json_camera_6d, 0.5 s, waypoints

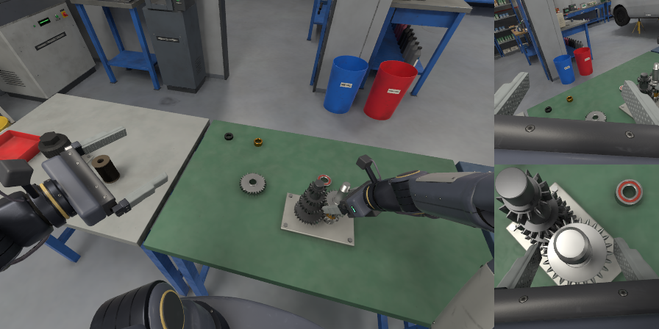R 259 103 679, -32 22 92, 81 -44 38, 86. L -189 -15 422, 66 -51 55, 70 69 -20, 110. Base. Camera 700, 0 -66 -75
{"right": {"position": [0.259, 0.103, 0.679], "rotation": [-0.488, -0.872, 0.038, 0.813, -0.438, 0.384], "gripper": 0.086}, "left": {"position": [-0.189, -0.015, 0.422], "rotation": [0.270, -0.516, -0.813, 0.699, 0.686, -0.203], "gripper": 0.110}, "base": [0.000, 0.000, 0.000]}

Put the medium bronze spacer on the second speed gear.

{"right": {"position": [0.270, 0.102, 0.655], "rotation": [-0.488, -0.872, 0.040, 0.813, -0.437, 0.385], "gripper": 0.090}, "left": {"position": [-0.179, -0.020, 0.448], "rotation": [0.288, -0.543, -0.789, 0.699, 0.682, -0.214], "gripper": 0.070}, "base": [0.000, 0.000, 0.000]}
